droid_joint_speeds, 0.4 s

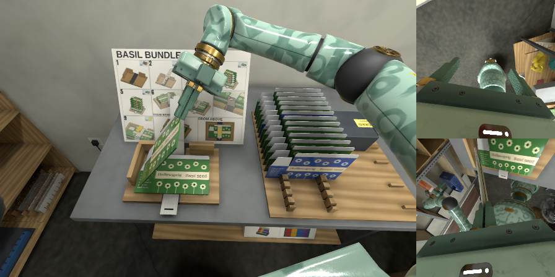R joints 89 27 -80 75 -82 105 18, 469 -45 235, -47 60 -65, -22 -79 -57, 2. L joints 66 8 78 95 61 141 70, 310 586 101, -6 -5 -100, 67 -74 0, 110. Torso joints 355. Base. Head -15 50. Camera 135 -19 537, 62 -17 -77, -26 -97 0

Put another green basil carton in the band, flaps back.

[-0.04, -0.11, -0.03, -0.14, -0.01, -0.03, -0.04, 1.00, 0.00, 0.00, 0.00, -0.01, 0.00, 0.00, 0.01, 0.00, 0.000, 0.000, 0.000, 0.000, 0.00, 0.00]
